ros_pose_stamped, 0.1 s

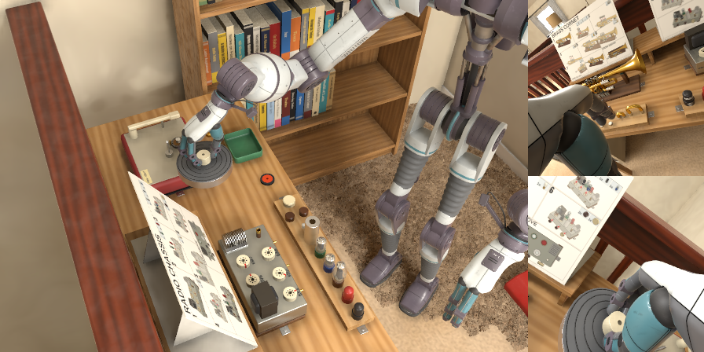R 654 -420 206, 0 -1 -100, 92 -39 1, 27, tips 22 34 153, 34 80 154, 9 83 155. L 556 356 213, 0 0 -100, -100 0 0, 119, tips 21 14 152, 30 -130 154, 6 -130 154. Base. Camera 1369 478 1404, -48 -45 -75, -68 73 0
right_pose: {position: {x: 0.6542, y: -0.4199, z: 0.2055}, orientation: {x: 0.833, y: 0.554, z: 0.000, w: 0.005}}
right_gripper: {position: 0.0271}
right_thumb: {thumb_x: 0.0218, thumb_y: 0.0342, thumb_z: 0.1530}
right_index: {index_x: 0.0345, index_y: 0.0801, index_z: 0.1542}
right_middle: {middle_x: 0.0086, middle_y: 0.0832, middle_z: 0.1546}
left_pose: {position: {x: 0.5561, y: 0.3556, z: 0.2126}, orientation: {x: -0.707, y: 0.707, z: 0.001, w: 0.002}}
left_gripper: {position: 0.1190}
left_thumb: {thumb_x: 0.0214, thumb_y: 0.0135, thumb_z: 0.1519}
left_index: {index_x: 0.0299, index_y: -0.1296, index_z: 0.1536}
left_middle: {middle_x: 0.0058, middle_y: -0.1301, middle_z: 0.1545}
base: {forward: 0.0000, left: 0.0000, turn_left: 0.000}

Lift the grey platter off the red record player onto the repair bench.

right_pose: {position: {x: 0.6565, y: -0.3770, z: 0.1808}, orientation: {x: 0.832, y: 0.554, z: -0.001, w: 0.004}}
right_gripper: {position: 0.0126}
right_thumb: {thumb_x: 0.0247, thumb_y: 0.0678, thumb_z: 0.1413}
right_index: {index_x: 0.0311, index_y: 0.0652, index_z: 0.1493}
right_middle: {middle_x: 0.0081, middle_y: 0.0672, middle_z: 0.1482}
left_pose: {position: {x: 0.5559, y: 0.3560, z: 0.2123}, orientation: {x: -0.707, y: 0.707, z: 0.000, w: 0.002}}
left_index: {index_x: 0.0300, index_y: -0.1295, index_z: 0.1536}
left_middle: {middle_x: 0.0058, middle_y: -0.1300, middle_z: 0.1545}
base: {forward: 0.0001, left: 0.0000, turn_left: 0.000}
